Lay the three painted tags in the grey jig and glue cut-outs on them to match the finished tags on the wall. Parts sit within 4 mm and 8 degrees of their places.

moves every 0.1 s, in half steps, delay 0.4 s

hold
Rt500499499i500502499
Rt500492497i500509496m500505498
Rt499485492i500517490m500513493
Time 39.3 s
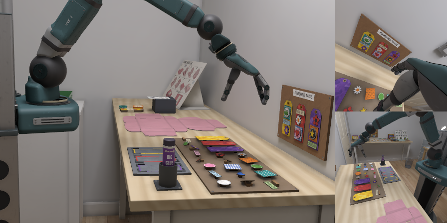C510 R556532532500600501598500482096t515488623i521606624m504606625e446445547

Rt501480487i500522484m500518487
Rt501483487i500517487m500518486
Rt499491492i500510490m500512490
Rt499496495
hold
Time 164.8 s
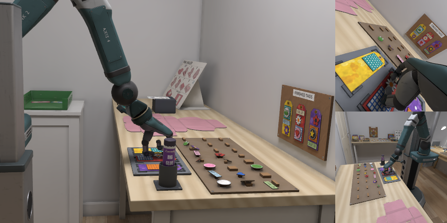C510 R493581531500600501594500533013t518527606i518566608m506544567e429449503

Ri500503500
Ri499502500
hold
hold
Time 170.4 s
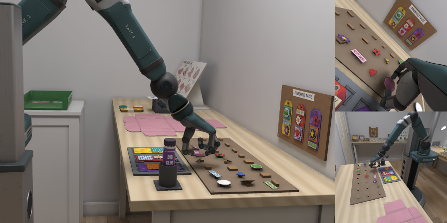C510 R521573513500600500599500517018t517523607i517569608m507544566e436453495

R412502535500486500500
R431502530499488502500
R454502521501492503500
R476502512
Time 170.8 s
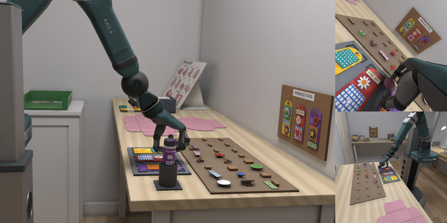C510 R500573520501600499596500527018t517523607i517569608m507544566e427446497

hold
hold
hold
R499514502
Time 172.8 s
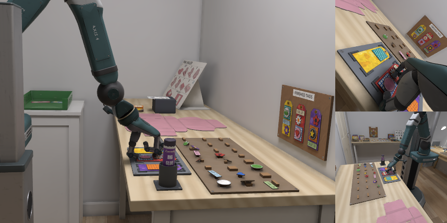C510 R484580527500600500594500535027t516517607i516576608m507543570e426446502

R498492499
R500482500t501505499i501495500m500500501
R508470501
R519462505
R545470511498500499500t500502500i500498500
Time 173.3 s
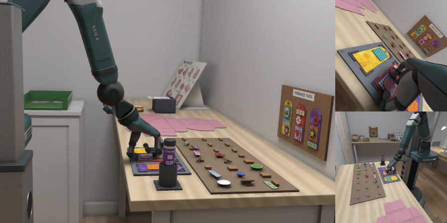C510 R484580527500600500594500535027t516518607i516576607m506543574e426446502

R571484516
R591496519t500497500
R599500522498500499500t500500499i500497500m500500498
R599502522t500501500i500500501m499500500
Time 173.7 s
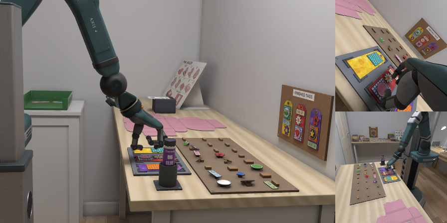C510 R487574528500600499594500535020t517522606i517571607m506543574e421444500

R599502522498500499500i500499500m500500499
R600502523i500501500m500500501
R599502522499498497500i500501500
R595500521
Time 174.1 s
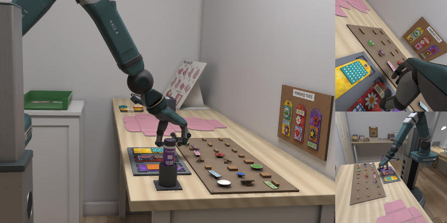C510 R507573532500600498594501535019t517522606i517569607m506543574e429448502

R587500518499500497500
R568500513
R546500509
R521500506
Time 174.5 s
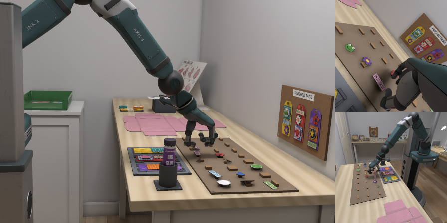C510 R528573537500600496593501536018t517523606i517570608m506543574e440458505

R506500502
hold
R500500500
R500502500
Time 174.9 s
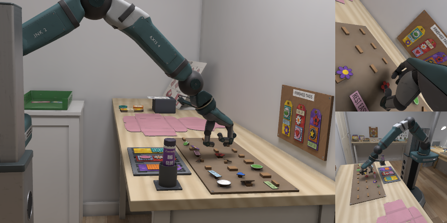C510 R541573540501600496594501535018t517523606i517570608m506543574e447467507

R500516500
R501530498
R501530498
R500522500
R500514500
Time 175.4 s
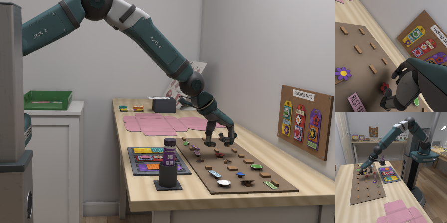C510 R542574540501600496594500535018t517523606i517570608m506543574e448468507

R500508500
R500504500
hold
Rt501505500i501495500
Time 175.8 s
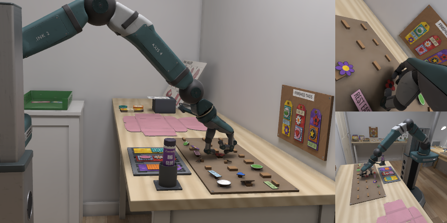C510 R542580540501600496594500535018t517523606i517570608m506543574e450471507

hold
Ri500495500
Ri500495500
Rt500501500
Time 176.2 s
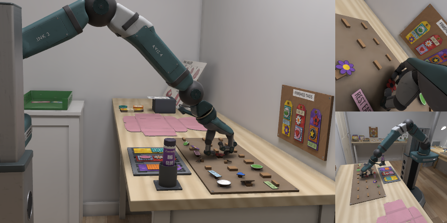C510 R542580540501600496594500535018t517523606i517570608m506543574e450472507

Rt500499500i500499500
Ri500498499m500500499
Rt500501499m500500497
Rt500502499i501497499
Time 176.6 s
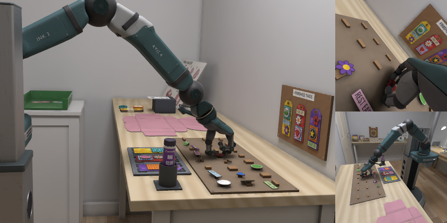C510 R542580540501600496594500535010t518528606i518564608m506543574e450472507

Rm500500497
Rm500500497
Rt500501500m500500497
hold
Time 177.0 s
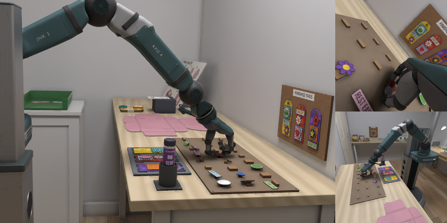C510 R542580540501600496594500535010t518528606i518563608m506543572e450472507

R500500500
R500494500i500497499
R498484499m500501499
R491470501500498500500t500503499i500497499
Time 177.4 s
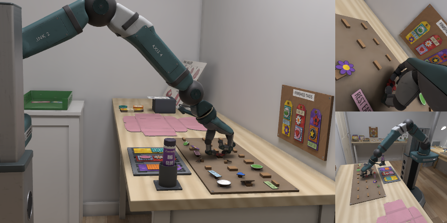C510 R542580540501600496594500535010t518528606i518563608m506543569e450472507

R480462501
R454472502500496500500m500500499
R428486503500494500500i501496499
R411496505500494500500
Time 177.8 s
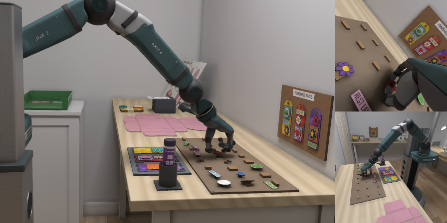C510 R541578540501600496594500535010t518528607i518563608m506544568e449471507

R404500506500494500500
R402502506500492500500
R400504505499492502500
R404504506499492502500
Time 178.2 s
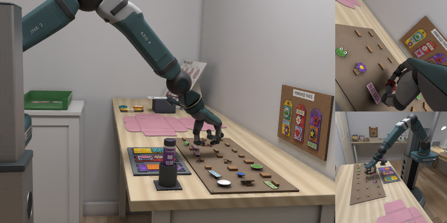C510 R530573540502600496592500538009t518529607i518563608m506544567e443462506

R414504506499492502500
R433502507499494502500
R453502506499496502500
R475502503
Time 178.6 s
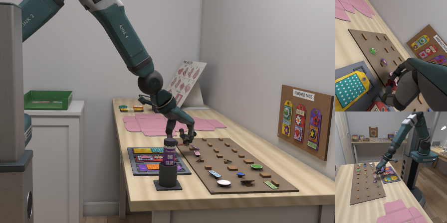C510 R508573541503600496590499544009t518529607i518563609m506544567e433453506

hold
R499500502500500500500
hold
hold
